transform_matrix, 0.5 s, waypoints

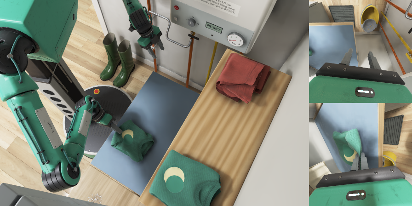R 351 -259 931, 65 -23 -72, -68 23 -69, 5. L 466 142 1046, 39 -15 -91, 49 87 7, 50. Base. Camera 671 -593 2142, -14 38 -91, 98 20 -6
right matrix: -0.323 -0.683 0.655 0.351 -0.946 0.230 -0.228 -0.259 0.005 -0.693 -0.721 0.931; gripper: 0.005
left matrix: -0.778 0.494 0.389 0.466 0.477 0.867 -0.147 0.142 -0.409 0.071 -0.910 1.046; gripper: 0.050
base: 0.000 0.000 0.000

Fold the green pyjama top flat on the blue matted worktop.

right matrix: -0.324 -0.662 0.676 0.350 -0.946 0.225 -0.233 -0.259 0.002 -0.715 -0.700 0.931; gripper: 0.015
left matrix: -0.778 0.494 0.389 0.466 0.477 0.867 -0.147 0.142 -0.410 0.071 -0.909 1.047
